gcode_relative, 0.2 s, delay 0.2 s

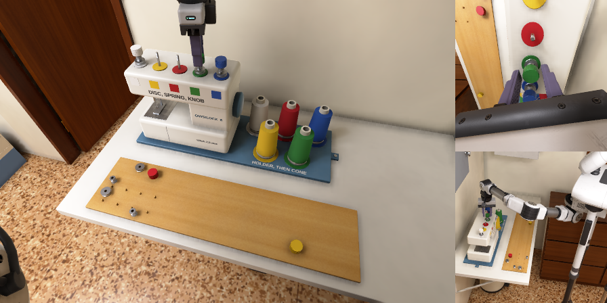R 767 173 280, 0 0 -100, 83 55 0, 35. Base. Camera 342 -194 588, 54 37 -76, 55 -83 -1

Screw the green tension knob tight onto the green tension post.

G91 G1 X-0.3 Y-0.4 Z-0.3 A0.0 B0.0 C0.0 S0.2
